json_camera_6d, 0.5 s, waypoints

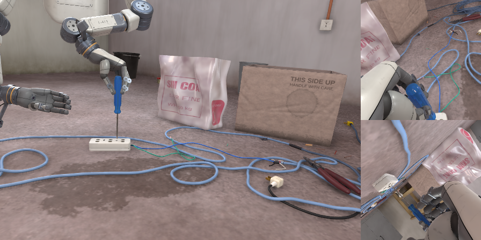R -394 -35 808, 83 18 -53, 52 9 85, 50, tips 15 14 124, 21 79 125, 4 79 125, -12 80 122, -27 82 109. L -196 -93 795, 16 99 0, -88 14 -44, 11, tips 14 -34 123, 20 -59 126, 4 -61 124, -13 -52 122, -28 -55 109. Camera 329, 7 -96 -26
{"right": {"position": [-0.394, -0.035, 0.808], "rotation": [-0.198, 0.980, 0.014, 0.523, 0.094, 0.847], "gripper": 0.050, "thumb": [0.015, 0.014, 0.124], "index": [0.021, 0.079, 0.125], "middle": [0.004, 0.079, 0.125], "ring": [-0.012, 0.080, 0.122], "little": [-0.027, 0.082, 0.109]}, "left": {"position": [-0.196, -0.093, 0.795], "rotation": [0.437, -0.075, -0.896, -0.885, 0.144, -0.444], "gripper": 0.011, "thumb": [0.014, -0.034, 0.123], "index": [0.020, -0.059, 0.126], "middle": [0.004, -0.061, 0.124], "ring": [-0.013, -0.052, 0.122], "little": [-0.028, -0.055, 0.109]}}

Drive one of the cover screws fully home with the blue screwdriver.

{"right": {"position": [-0.394, -0.035, 0.808], "rotation": [-0.198, 0.980, 0.014, 0.523, 0.094, 0.847], "gripper": 0.050, "thumb": [0.015, 0.014, 0.125], "index": [0.021, 0.079, 0.125], "middle": [0.004, 0.080, 0.125], "ring": [-0.012, 0.080, 0.122], "little": [-0.027, 0.082, 0.109]}, "left": {"position": [-0.199, -0.089, 0.795], "rotation": [0.435, -0.075, -0.897, -0.886, 0.143, -0.442], "gripper": 0.001, "thumb": [0.016, -0.062, 0.110], "index": [0.020, -0.042, 0.119], "middle": [0.005, -0.045, 0.116], "ring": [-0.013, -0.052, 0.122], "little": [-0.028, -0.056, 0.109]}}
